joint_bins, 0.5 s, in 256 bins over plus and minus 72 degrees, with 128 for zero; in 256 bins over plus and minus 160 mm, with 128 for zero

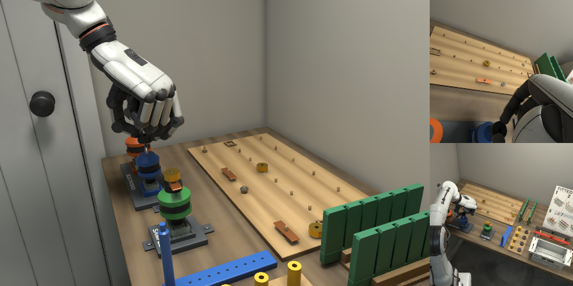R joints -1 -7 123 -45 60 55, 513 -54 979, -9 14 -99, 57 -80 -16, 10, tips 25 44 155, 25 86 157, 9 64 89, -14 61 79, -31 59 72. Torso joints 453. Camera 155 -610 1228, 65 66 -38, 69 -72 -5

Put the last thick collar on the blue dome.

128 128 128 128 127 129 0 127 125 129 127 131 129 128 128 131 128 128 130 128 127 130 128
